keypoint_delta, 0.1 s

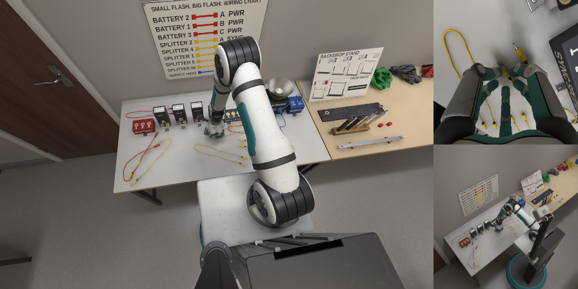R -13 941 530, -6 100 -1, 98 6 18, 30, tips 0 -23 147, 22 -7 146, 14 18 147, -14 18 146, -22 -7 147. Base. Camera 1741, 0 90 44, 100 0 0

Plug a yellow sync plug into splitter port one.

R497515498504500500495500499t500500500i500499500m500500500r501500501l500500500 B500500500
